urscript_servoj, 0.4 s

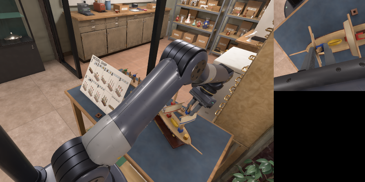R joints 9 60 47 6 96 13, 583 -57 1007, -37 17 -91, 39 92 2, 23. Torso joints 576. Base. Camera 20 -192 1506, 59 52 -62, 70 -71 8
servoj([0.1565, 1.0452, 0.8272, 0.1128, 1.6722, 0.2257])
rq_move(202)
set_torso([0.576])
set_base([0.000, 0.000, 0.0000])

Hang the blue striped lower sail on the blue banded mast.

servoj([0.1573, 1.1010, 0.8591, 0.1118, 1.5826, 0.2149])
rq_move(255)
